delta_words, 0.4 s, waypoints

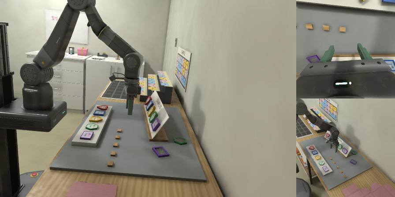R -53 364 1003, 0 100 0, -18 0 98, 71. Base. Camera 487, 3 29 96, 99 -10 0

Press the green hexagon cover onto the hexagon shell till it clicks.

R right 134 up 40 near 35 ccw 9 tipright 1 open 1 B500500500
